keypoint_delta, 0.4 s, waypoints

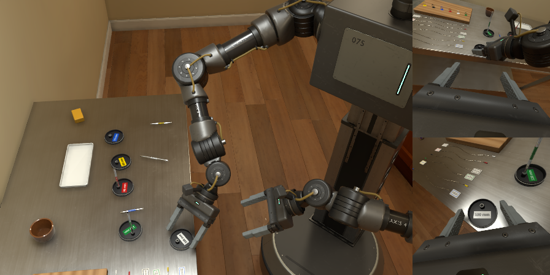R -77 1060 653, -51 62 -60, -76 0 65, 81. L 104 971 652, -86 52 1, 1 0 100, 92. Camera 1961, 0 71 70, 100 1 0

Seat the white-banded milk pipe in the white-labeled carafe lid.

R502465563449498518487499553 L458507500
